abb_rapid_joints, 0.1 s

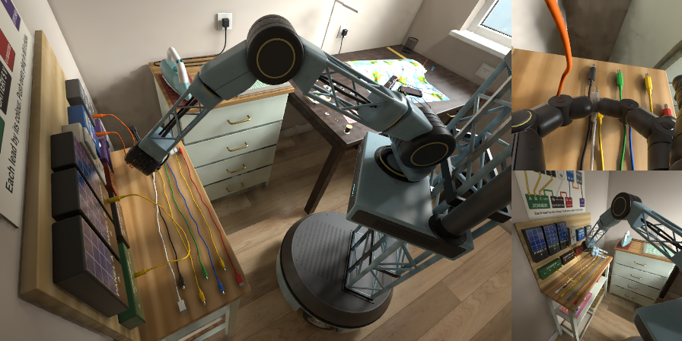R joints -21 61 6 79 101 -51 29, 928 187 790, 56 -53 -64, -62 -78 11, 4, tips 0 -17 159, 30 102 173, 0 11 161, -30 103 173. Torso joints 447. Base. Camera 335 702 1519, 18 -64 -75, -92 -37 10
MoveAbsJ [-21.1,61.1,6.3,78.8,100.8,-51.4,28.9], vmax, fine, tool0;
g_MoveTo 3.9;
Set_thumb [0.0,-16.6,158.7];
Set_index [30.3,101.8,173.3];
Set_middle [0.0,10.6,161.1];
Set_ring [-30.3,103.2,173.3];
Set_torso [446.5];
Set_base [0.0,0.0,0.0];

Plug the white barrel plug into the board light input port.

MoveAbsJ [-20.7,57.4,5.0,87.1,97.8,-49.3,34.2], vmax, fine, tool0;
g_MoveTo 0.0;
Set_thumb [0.0,-7.6,153.7];
Set_index [30.3,98.5,175.3];
Set_middle [0.0,-3.4,152.6];
Set_ring [-30.3,107.3,170.8];
